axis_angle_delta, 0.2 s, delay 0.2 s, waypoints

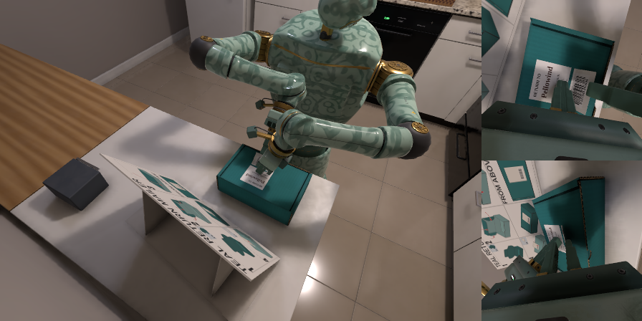R 529 -19 914, 74 -2 -67, -67 1 -74, 15. L 583 -8 891, 2 -35 -94, -100 0 -3, 0. Base. Camera 1014 156 1469, -57 -31 -76, -49 87 1

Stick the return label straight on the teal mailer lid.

right position: -4.2 0.2 5.8; rotation: -0.40 0.91 -0.08 0.4
left position: 0.0 0.1 0.4; rotation: -0.08 -0.47 -0.88 0.5
base: 0.0 0.0 0.0
